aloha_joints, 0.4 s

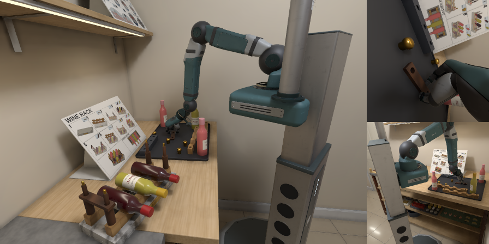R joints -14 62 112 -38 -38, 573 121 18, 29 -31 -91, 73 69 0, 9, tips 15 30 124, 15 64 124, 6 43 69. Torso joints 772. Base. Camera -250 773 462, 70 -63 -34, -68 -73 -4
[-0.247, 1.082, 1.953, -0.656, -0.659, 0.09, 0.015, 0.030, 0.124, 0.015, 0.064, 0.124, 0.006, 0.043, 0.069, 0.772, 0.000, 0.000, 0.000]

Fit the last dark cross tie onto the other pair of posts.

[-0.247, 1.035, 1.987, -0.642, -0.659, 0.00, 0.017, 0.040, 0.121, 0.017, 0.053, 0.122, 0.006, 0.043, 0.065, 0.772, 0.000, 0.000, 0.000]
